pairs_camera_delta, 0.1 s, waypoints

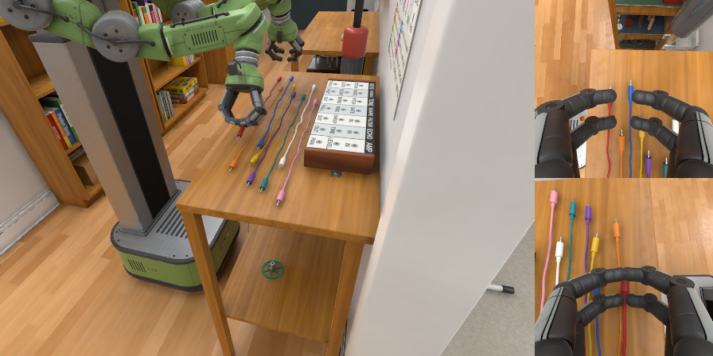R -67 -129 776, -9 99 8, -96 -11 26, 0, tips 18 -4 131, 18 5 131, -18 10 130, -18 -8 131. L 66 -424 1082, 16 43 89, 96 14 -24, 16, tips 18 16 130, 18 -16 130, -18 -16 130, -18 16 130. Base. Camera 1183, -4 -79 -61

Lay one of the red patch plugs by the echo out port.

R: position x=+5 y=-7 z=-1 rotation rx=+6.9 ry=+0.1 rz=-1.5 thumb thumb_x=+0 thumb_y=+19 thumb_z=-16 index index_x=+0 index_y=-29 index_z=-26 middle middle_x=+0 middle_y=-28 middle_z=-22 ring ring_x=+0 ring_y=+28 ring_z=-24 | L: position x=-7 y=-1 z=+1 rotation rx=+8.3 ry=+1.2 rz=-2.1 grip=+1 thumb thumb_x=+0 thumb_y=+0 thumb_z=+0 index index_x=+0 index_y=+0 index_z=+0 middle middle_x=+0 middle_y=+0 middle_z=+0 ring ring_x=+0 ring_y=+0 ring_z=+0 | base forward=+0 left=+0 turn_left=+0.0
